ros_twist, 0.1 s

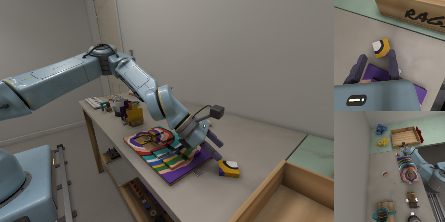R 542 -300 66, 37 -63 -68, -86 -51 0, 53. Camera 252 -495 302, 56 77 -32, 79 -60 -6

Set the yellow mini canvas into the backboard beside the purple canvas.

twist: {linear: {x: 0.026, y: -0.062, z: -0.021}, angular: {x: -0.02, y: 0.01, z: 0.28}}
gripper: {position: 0.053}
